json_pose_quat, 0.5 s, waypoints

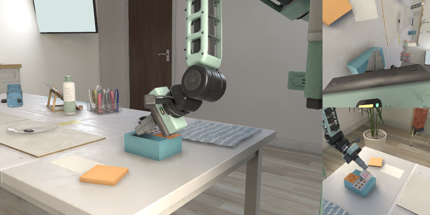R 509 310 79, 79 19 -58, 56 14 82, 0. Camera -137 757 270, 77 -61 -17, -62 -78 0
{"arm": {"position": [0.509, 0.310, 0.079], "rotation": [0.284, 0.548, 0.698, 0.362], "gripper": 0.000}}

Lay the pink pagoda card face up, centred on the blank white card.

{"arm": {"position": [0.511, 0.312, 0.109], "rotation": [0.266, 0.557, 0.709, 0.341]}}
